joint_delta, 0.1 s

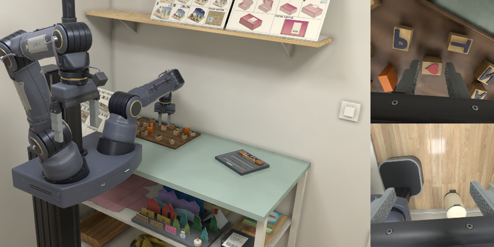R joints 12 6 3 65 -21 105 -15, 387 -401 501, 0 0 -100, 0 -100 0, 110. L joints 86 63 -56 51 60 69 -21, -101 763 38, 0 0 -100, 95 31 0, 38. Torso joints 580. Base. Camera 1079 -1089 892, -46 81 -36, 86 51 5

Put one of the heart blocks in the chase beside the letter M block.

L502507504496501495497485 B500500500
